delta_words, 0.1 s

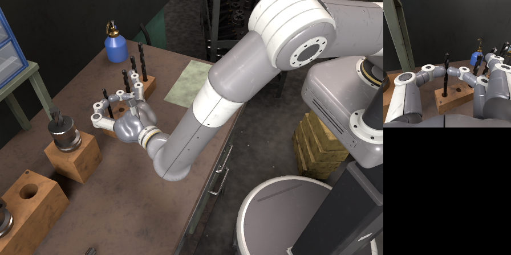R -232 617 625, -69 0 72, 72 0 69, 1, tips 0 -15 158, 30 95 176, 0 10 161, -30 95 176. Camera 1614, 0 76 65, 100 0 0

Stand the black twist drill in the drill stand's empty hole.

R down 11 tipaway 0 close 1t500509495i500500500m500487492r500500500
